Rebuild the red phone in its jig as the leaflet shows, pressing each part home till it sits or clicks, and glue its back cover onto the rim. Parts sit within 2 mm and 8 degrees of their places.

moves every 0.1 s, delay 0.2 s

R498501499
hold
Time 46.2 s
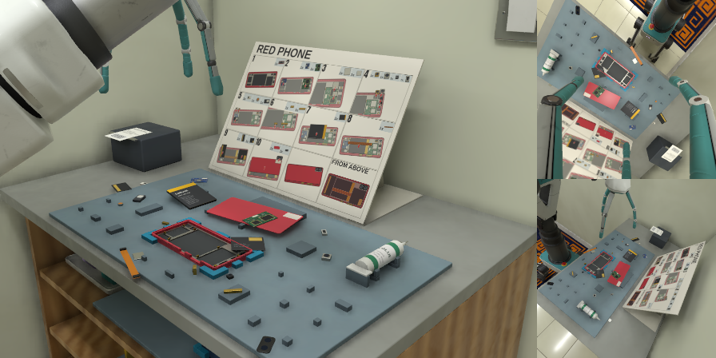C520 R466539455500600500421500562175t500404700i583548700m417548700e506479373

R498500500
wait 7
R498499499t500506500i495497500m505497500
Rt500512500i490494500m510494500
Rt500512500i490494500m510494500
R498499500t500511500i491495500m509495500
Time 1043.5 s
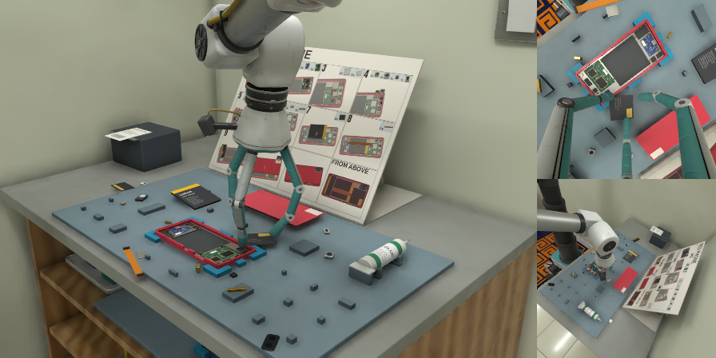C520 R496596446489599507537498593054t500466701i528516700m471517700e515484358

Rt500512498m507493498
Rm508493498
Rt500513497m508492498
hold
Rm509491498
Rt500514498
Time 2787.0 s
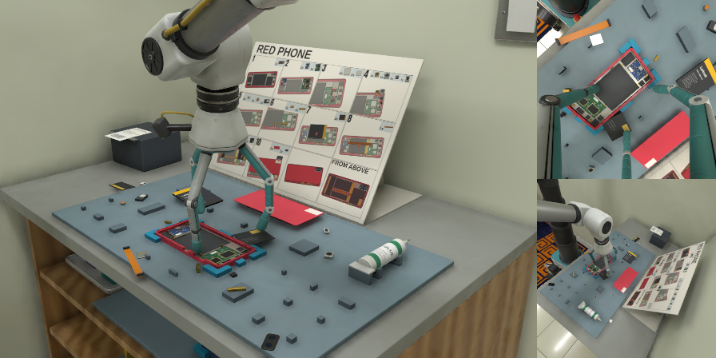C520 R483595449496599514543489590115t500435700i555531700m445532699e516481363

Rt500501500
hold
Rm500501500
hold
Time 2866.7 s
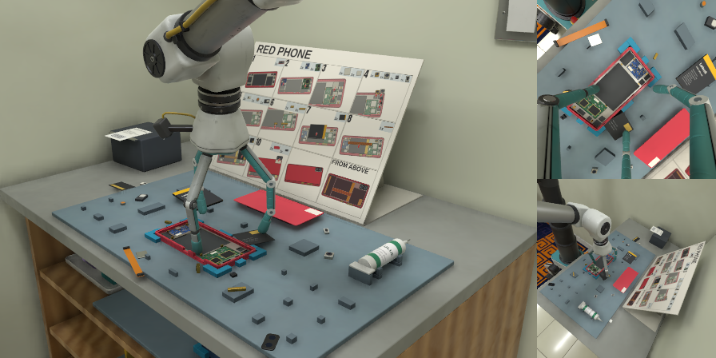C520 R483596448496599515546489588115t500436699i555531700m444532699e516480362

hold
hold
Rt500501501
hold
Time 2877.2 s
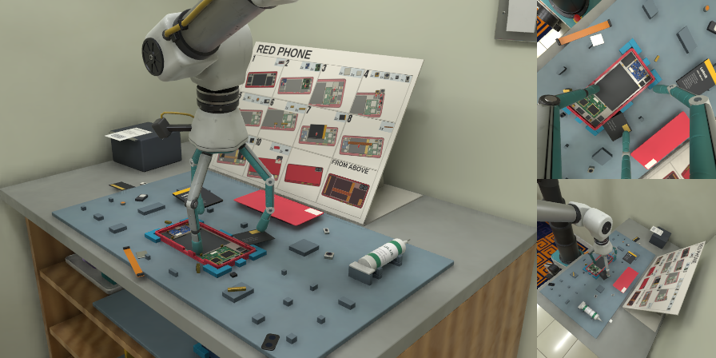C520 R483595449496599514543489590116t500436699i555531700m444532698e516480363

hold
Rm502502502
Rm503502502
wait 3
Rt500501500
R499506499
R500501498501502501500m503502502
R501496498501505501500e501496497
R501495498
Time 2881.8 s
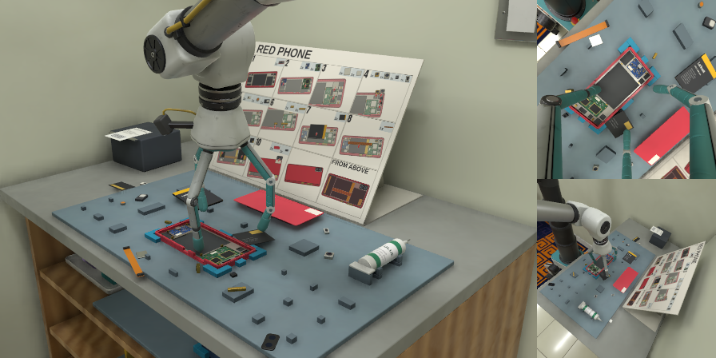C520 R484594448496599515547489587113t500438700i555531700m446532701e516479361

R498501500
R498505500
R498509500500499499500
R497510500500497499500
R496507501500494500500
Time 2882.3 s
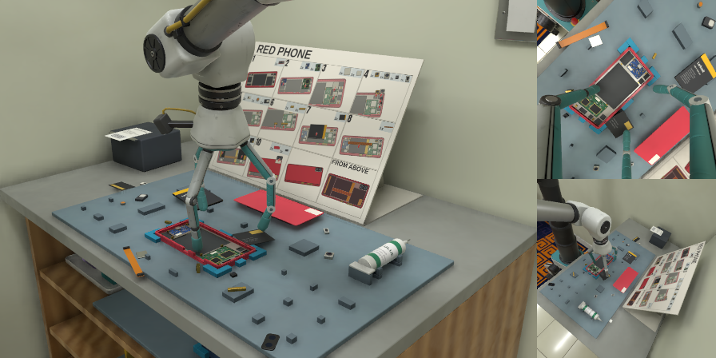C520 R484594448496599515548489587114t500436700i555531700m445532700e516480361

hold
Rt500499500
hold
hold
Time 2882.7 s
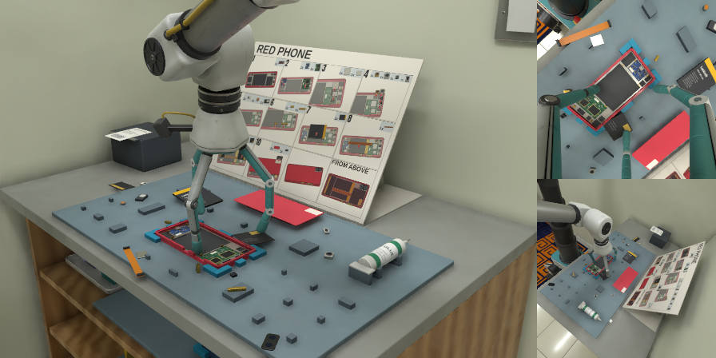C520 R483596448495599514543490590115t500436699i555531700m444532699e516480363

R498506499
hold
hold
Rm501502501
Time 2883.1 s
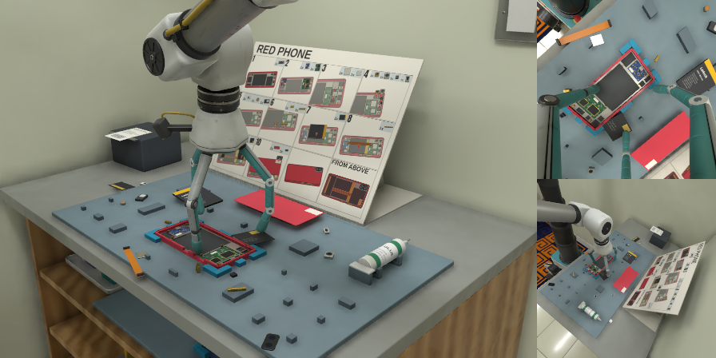C520 R483596449496599514543489590115t500436699i555531700m444531699e516480363

Rt500500501
hold
hold
Rm501502502
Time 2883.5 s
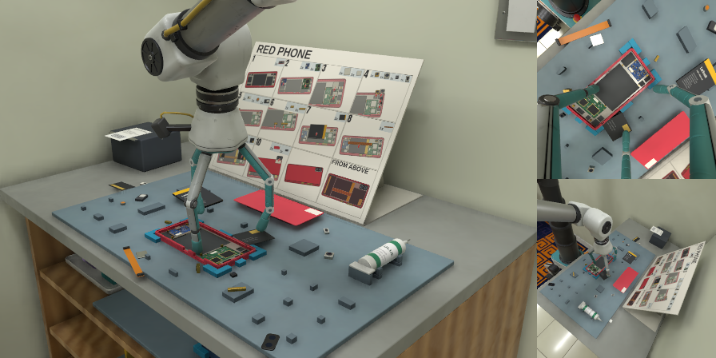C520 R483595449497599514543489590115t500435700i555531700m444531699e516480363

hold
Rt500501500m501503502
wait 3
R499506499
R500501498501502502500
R501497497501505502500e502494496
R501496498m501503500
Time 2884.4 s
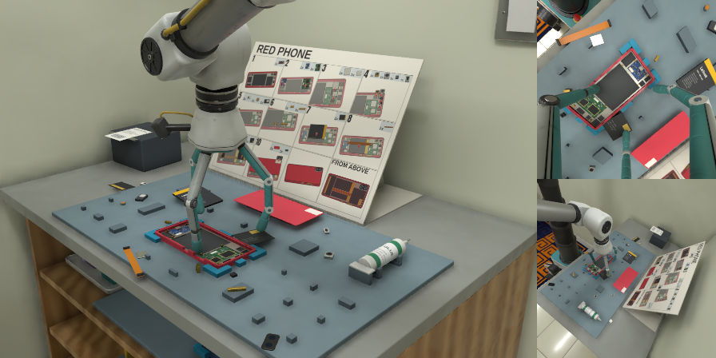C520 R483595448497599514543489590115t500436699i555531700m444532700e516480363

R500496498
R498498498500501500500m499500499
R498499499m499498499
hold
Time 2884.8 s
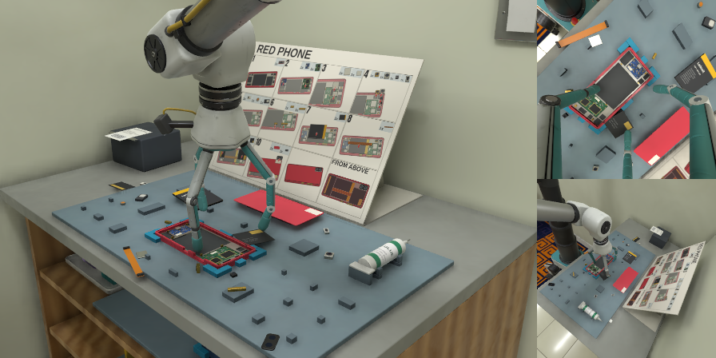C520 R484594448496599515547489587115t500436700i555531700m446535700e516479362

hold
R499505500
R498510500501499499500
R497511500500497499500
R496508501500494500500
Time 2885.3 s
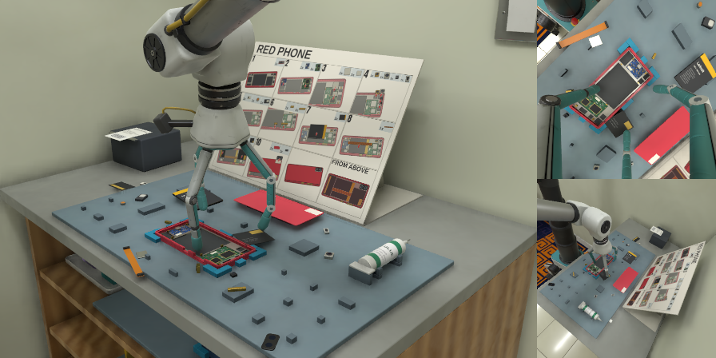C520 R484594448496599515548489587115t500436700i555531700m445533699e516479362

R496507501t500499500
hold
hold
hold
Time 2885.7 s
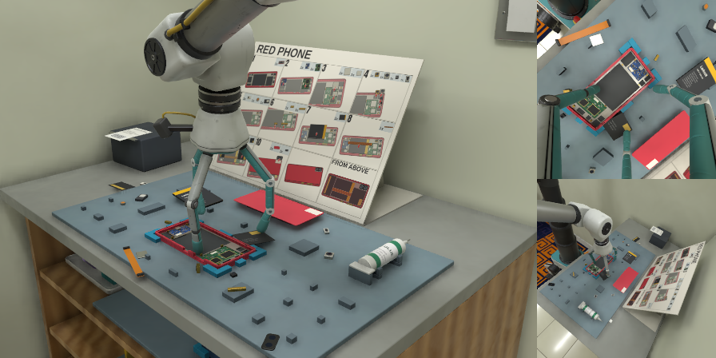C520 R483596449495599514543490590115t500437699i555531700m445533699e516479364

Rm500499501
hold
R498506498
Rt500500501
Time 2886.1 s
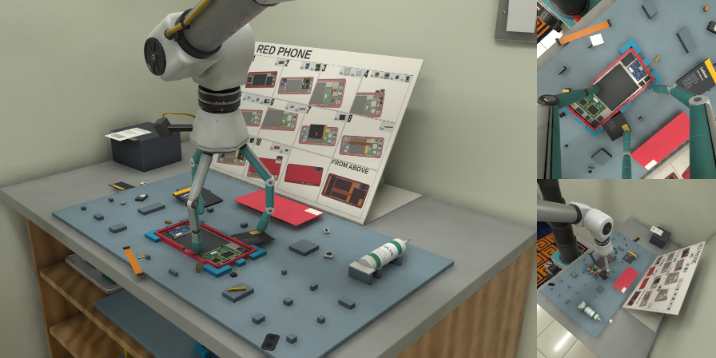C520 R483596449496599513543490590115t500436699i555531700m445532699e516479364

hold
hold
hold
Rm499499501
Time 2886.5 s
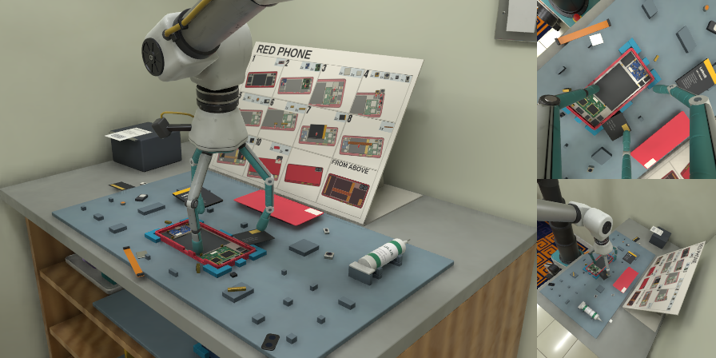C520 R483595449497599514543489590115t500435700i555531700m445532699e516479364

hold
Rt500501500
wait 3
R499506498
R500501497501503501500
R501496496501505501500
R501496496501505501500
hold
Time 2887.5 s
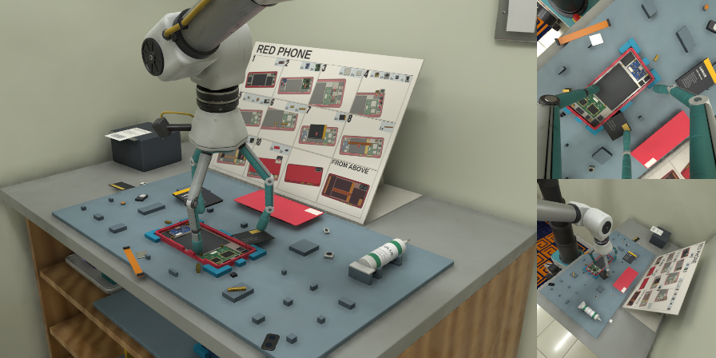C520 R483595449497599514544489589115t500436700i555531700m446533700e516479363

R498498499
Rm501501500
hold
hold
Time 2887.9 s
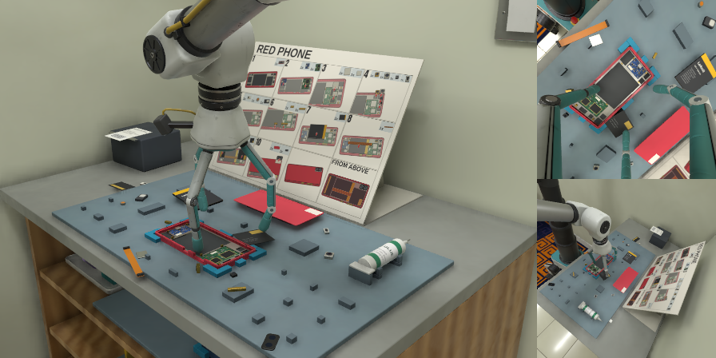C520 R484594448496599515547488587115t500436700i555531700m444531700e516479361

R498505500
R498510500
R497511500500497500500
R496508501500495500500
R496507501500495500500
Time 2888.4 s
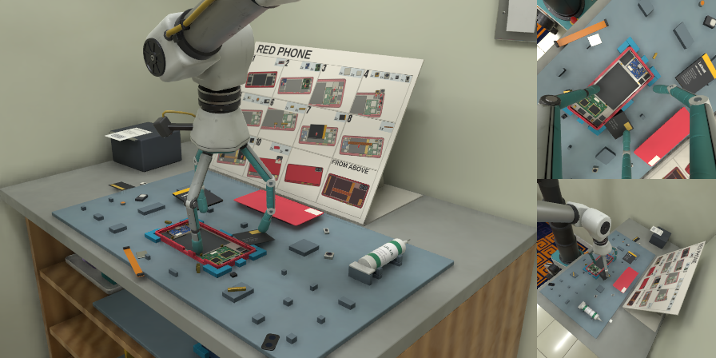C520 R484595448496599515547488587115t500436699i555531700m444532700e516480362

Rm501500499
hold
R498506499501499500500m501500500
hold
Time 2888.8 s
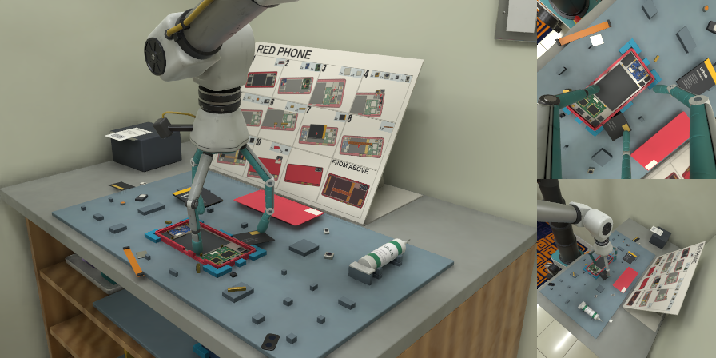C520 R483596449495599513543490590116t500436699i555531700m444532699e516480363

Rm502500501
hold
hold
Rm503501501
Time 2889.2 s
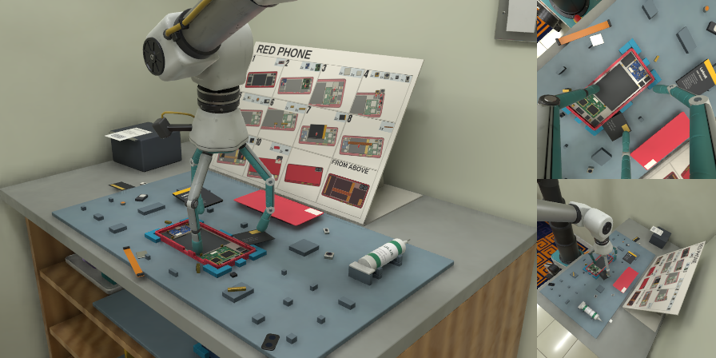C520 R483595449496599514543489590116t500436699i555531700m443532699e516480364

Rm503501502
hold
hold
hold
Rm504501501
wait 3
R498506498501500501500
R500502497501502501500
R501497497501505501500
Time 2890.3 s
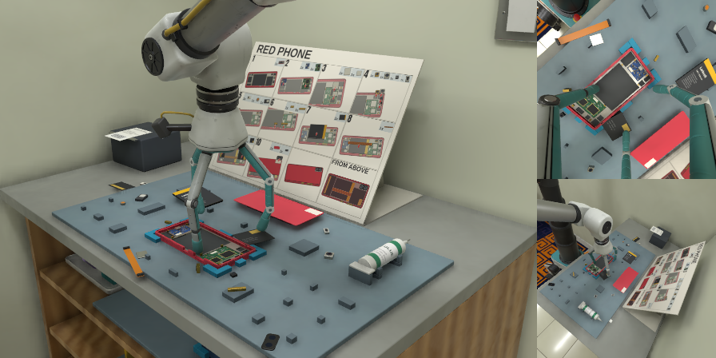C520 R483595449497599514543489590116t500435699i555531700m444532699e516480364

R501496497m503501501
R499496498500503501500
Rm499499500
Rm497499499
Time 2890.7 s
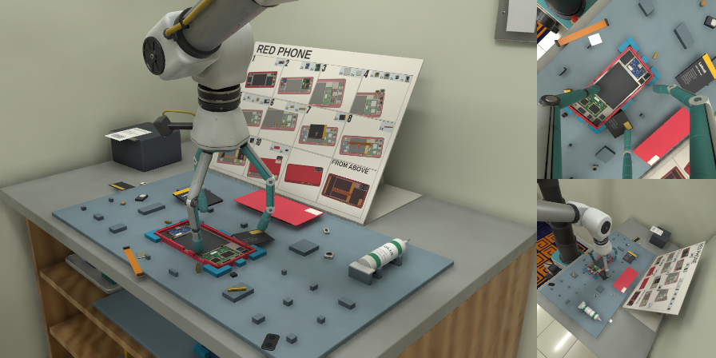C520 R484595448497599515547489588113t500436700i555531700m447533700e516480362

R498500500
hold
R498503499
R498507499501500500500
R497510500501498500500
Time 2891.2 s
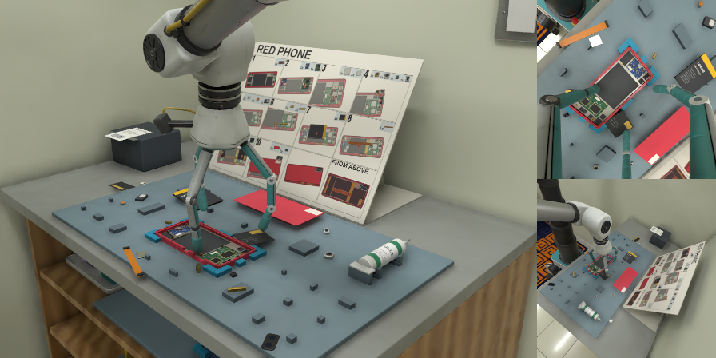C520 R484594448496599514547489587115t500436700i555531700m445532699e516479362

R497509501500495500500
R496507501500494500500
hold
R498506500
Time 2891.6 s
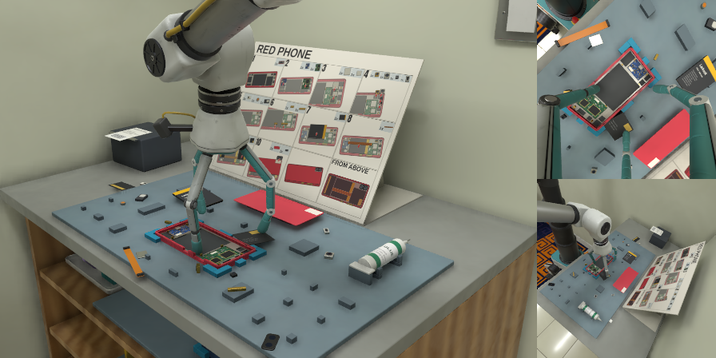C520 R483596448495599514545489589115t500436699i555531700m444532699e516480362

hold
Rm502500501
R499506499
hold
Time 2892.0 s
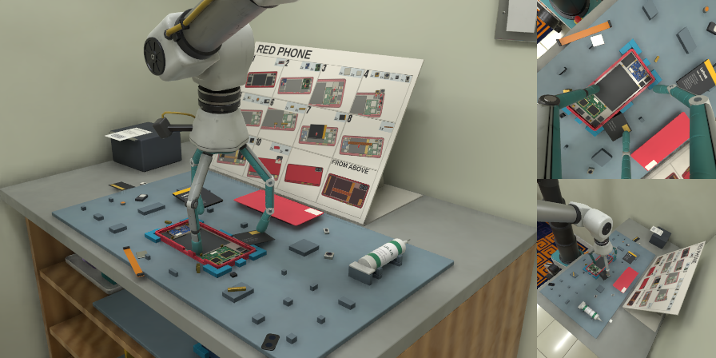C520 R483596449495599514543490590116t500436699i555531700m443532699e516480363

hold
Rm502501501
hold
hold
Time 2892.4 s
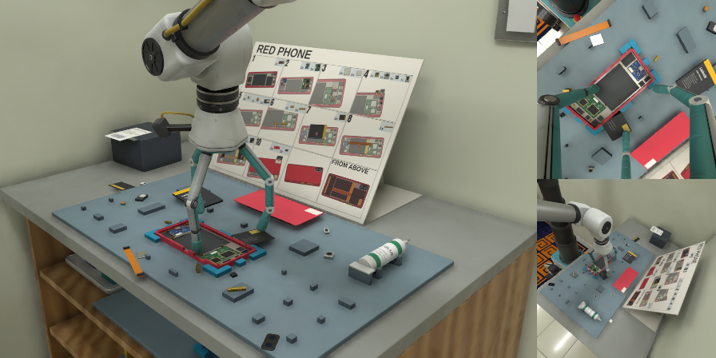C520 R483595449496599514543489590116t500435699i555531700m444531699e516480363

Rm502501502
hold
Rt500502501m503502502
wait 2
Rt500502500
Rm503502501
R499505498501501501500
R501499498501504501500t500502500e501496498
R501496497501505502500
Rm501500500
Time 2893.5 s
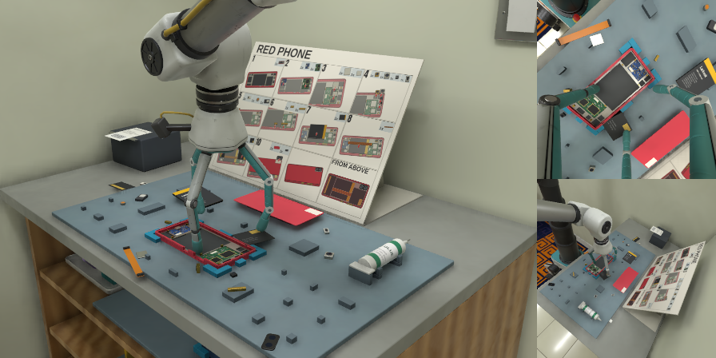C520 R483595448497599514544489589115t500436699i555531700m445533700e516480363

R499497498t500499500m499500499
R498499499500500500500m498499499
hold
Rm498499500
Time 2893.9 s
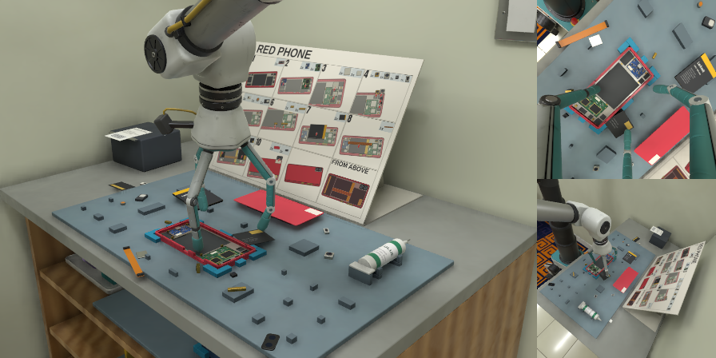C520 R484594448496599515548489587113t500437700i555531700m447533700e516479361

hold
R498505499
R497509499500500499500
R496510500500497499500
R496508501500494500500
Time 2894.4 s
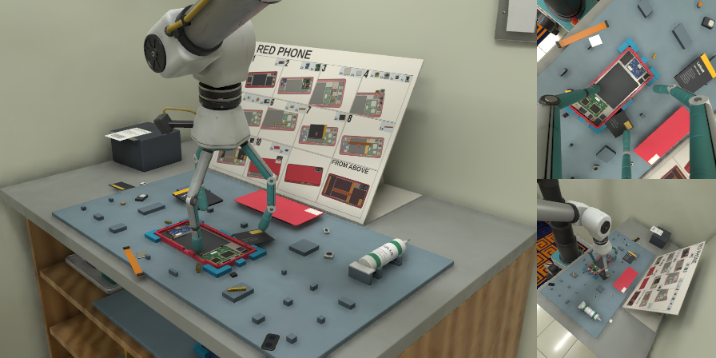C520 R484594448496599515547489587115t500436700i555531700m445532700e516479362

R496507501
hold
hold
Rt500499501m502501500
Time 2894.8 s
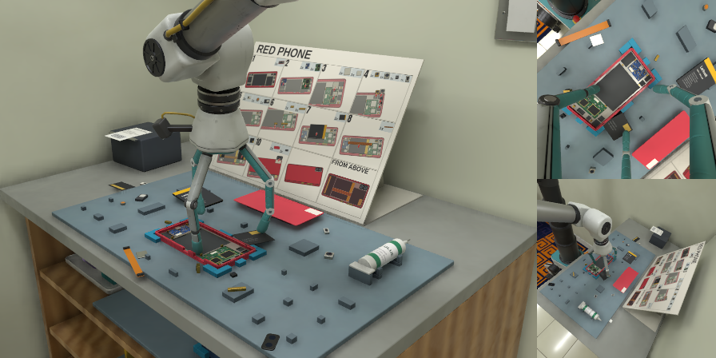C520 R483596448495599514543489590115t500436699i555531700m443532700e516479363

Rm503501500
hold
hold
Rm504502501
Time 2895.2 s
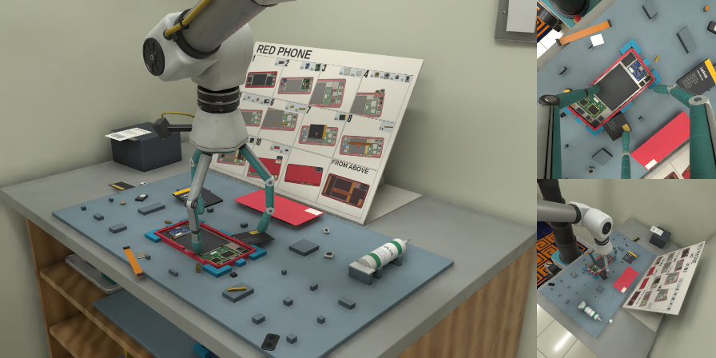C520 R483596449496599514543490590116t500436700i555531700m443531699e516479364

hold
Rm504502502
Rt500501500
hold
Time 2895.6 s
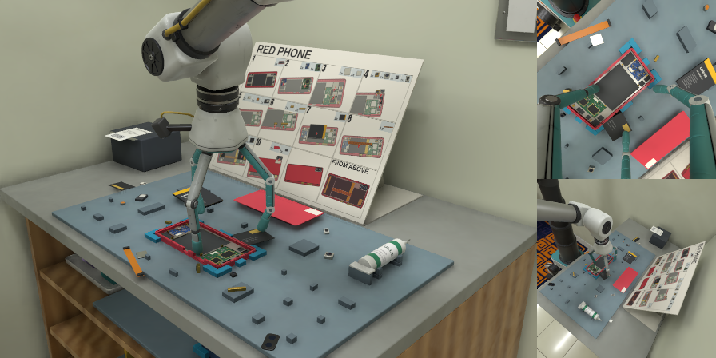C520 R483595449497599514543489590116t500435700i555531700m443531698e516479364

Rm504503502
Rm505503502
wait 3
R499507499m505503501
R500502498501502502500
R501497498501504502500
R500496498501504501500
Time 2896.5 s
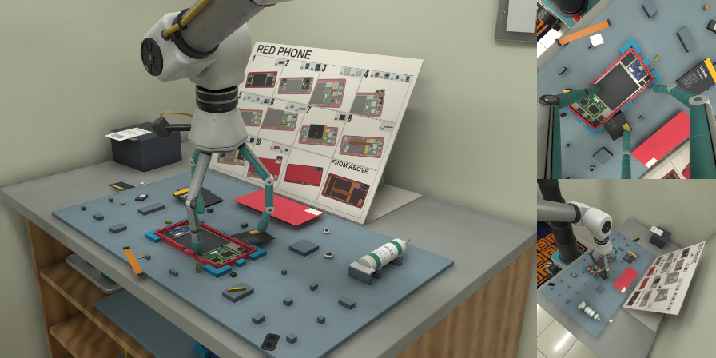C520 R483595448497599514544489589115t500436699i555531700m444532700e516479364

hold
Rm498499499
Rm497498499
Rm497498499
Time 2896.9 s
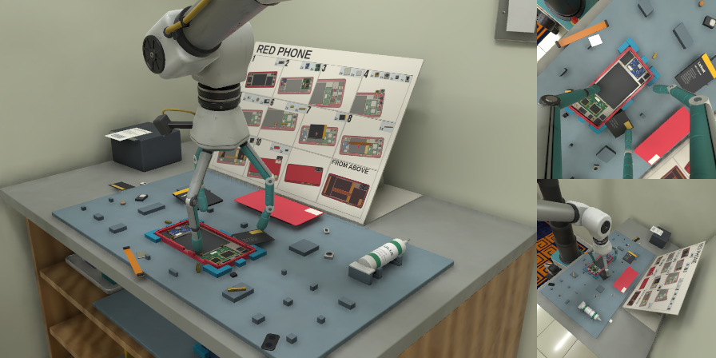C520 R484594448497599515547489587113t500436700i555531700m448535701e516479362

Rm498499500
R499502499
R498507499m499500500
R498510500500499500500
R496509501500496500500
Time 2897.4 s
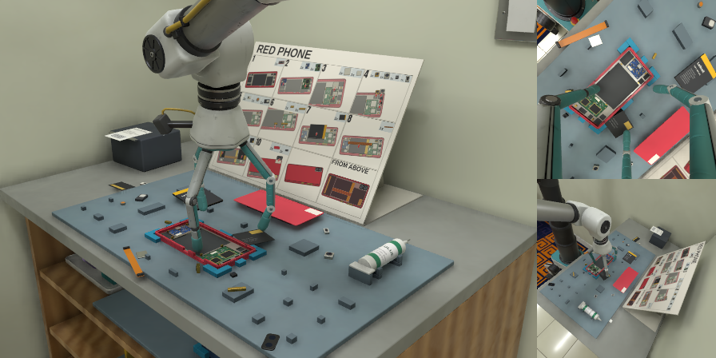C520 R484594448496599515547489587115t500436700i555531700m445532700e516479362

R496507501500494500500
hold
R498506500
Rm501500500
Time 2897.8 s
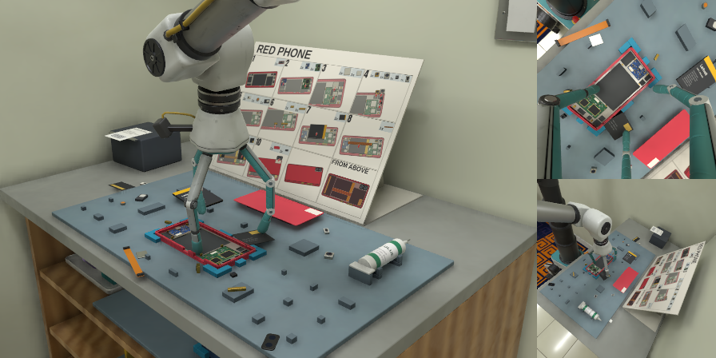C520 R483596448496599514544489589115t500436699i555531700m444532700e516480363

hold
Rm502500500
hold
Rm502501501
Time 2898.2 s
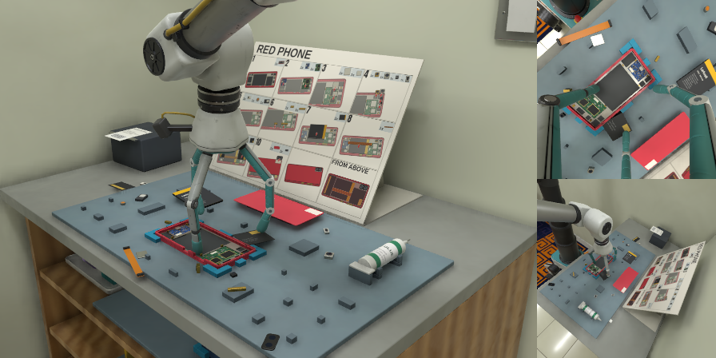C520 R483596449496599514543490590116t500436699i555531700m443532699e516480363

hold
Rm503501502
hold
hold
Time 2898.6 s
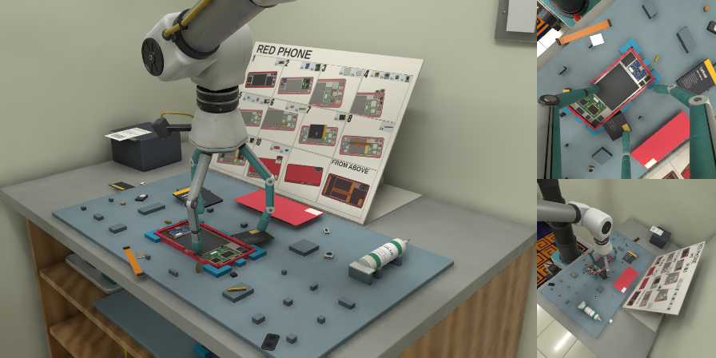C520 R483595449496599514543489590116t500435699i555531700m444531699e516480363

hold
Rm503502501
Rt500502500
hold
Rt500502501
hold
R499504499501501502500
R500499498501504502500
R501496498501505502500
R500496498m501501501
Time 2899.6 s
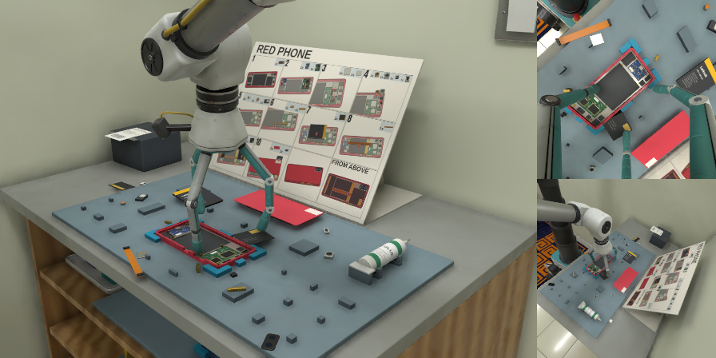C520 R483595448497599514544489589115t500436700i555531700m445532699e516480363

hold
Rt500499499m498499499
hold
Rm498499499
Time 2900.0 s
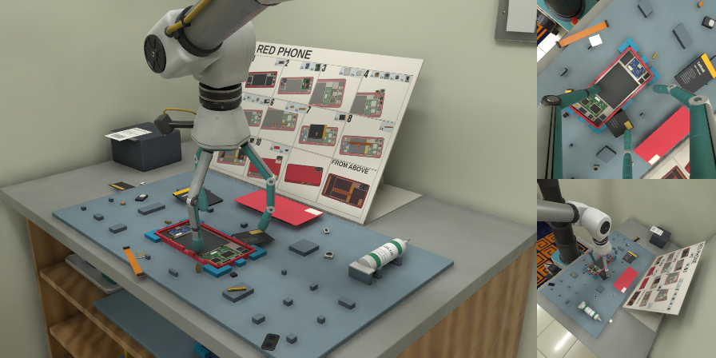C520 R484594448496599515547489587114t500437700i555531700m447534700e516479361

hold
R498505499500500499500
R498509499
R496510500500497499500e499502508
R496507502500494500500
hold
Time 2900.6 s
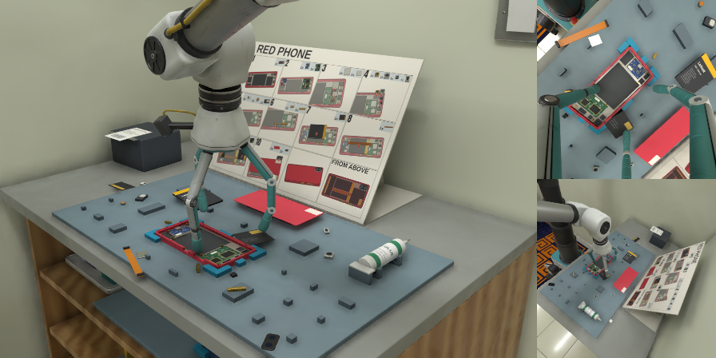C520 R484595448496599515547489587115t500436699i555531700m445532699e516480361

Rt500500501
hold
hold
hold
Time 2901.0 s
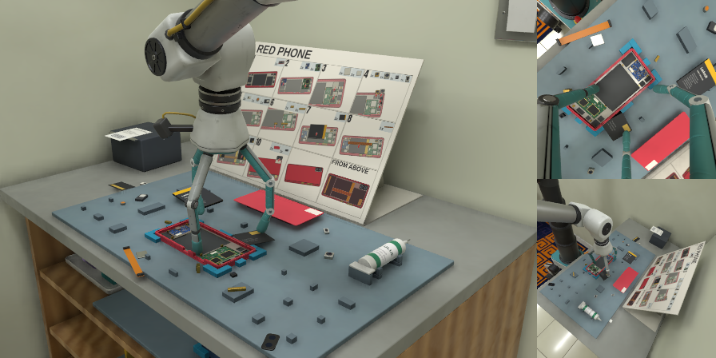C520 R483596449495599514543490590116t500435699i555531700m444532699e516479364

R498506499m501500501
hold
Rt500502501
hold
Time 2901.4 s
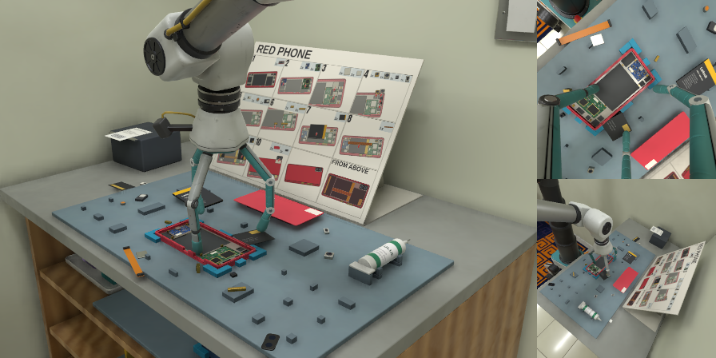C520 R483595449496599514543489590116t500435699i555531700m444532699e516479364

hold
Rm501500501
hold
Rt500503500m502500502
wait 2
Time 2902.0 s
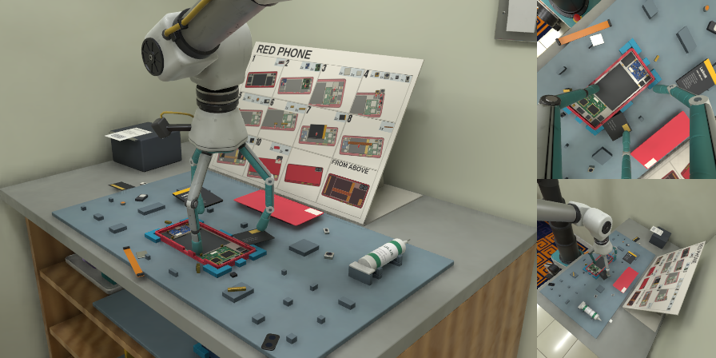C520 R483595449496599514543489590116t500435700i555531700m444532699e516479364

Rt500503500
hold
R499506499
R500501498501502501500t500503500
R501497497501505501500
R501496497501505501500
Rt500500501
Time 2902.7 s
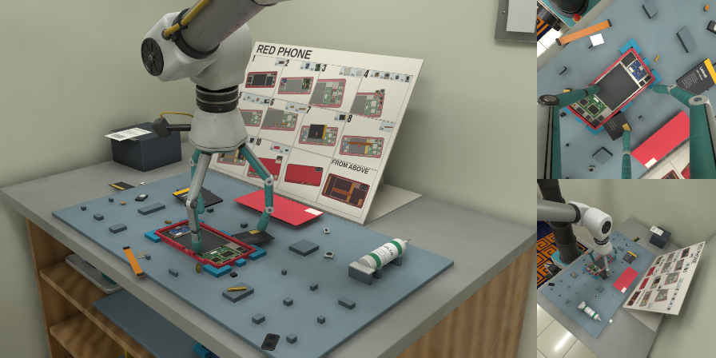C520 R483595448497599514543489589115t500436699i555531700m445532700e516479363

Rt500498500m499500499
R498499500
Rm499500499
hold
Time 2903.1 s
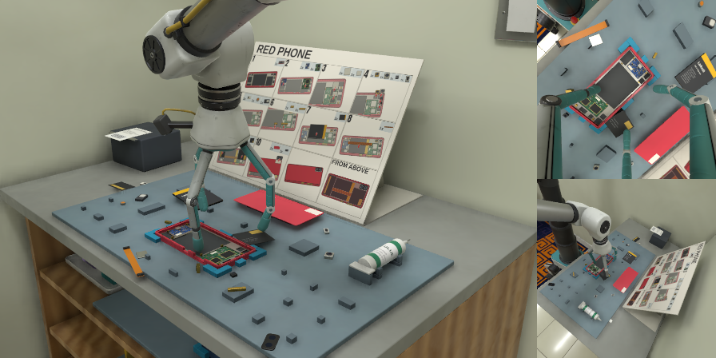C520 R484594448496599515547488587113t500437700i555531700m446532701e516479361

hold
R498505499
R498510499
R497511500500497500500
R496508501500494500500
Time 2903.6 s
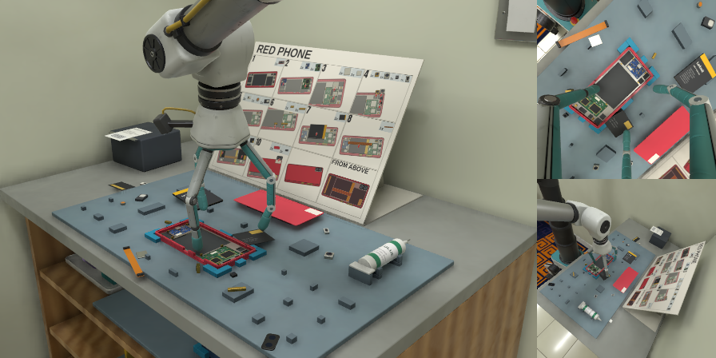C520 R484594448496599515547488587115t500436699i555531700m445532700e516479361

R496506501
R497506501t500500501
hold
hold
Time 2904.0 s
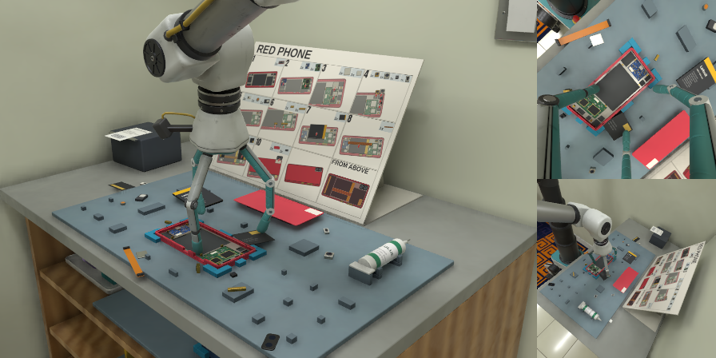C520 R483596448495599514543489589115t500436699i555531700m444532699e516480363

R498506499501500500500
hold
hold
hold
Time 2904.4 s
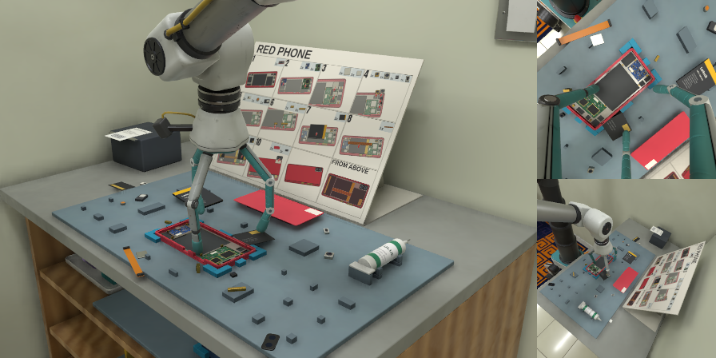C520 R483596449496599514543489590116t500435699i555531700m444532699e516479363

Rt500502501m501501501
hold
hold
hold
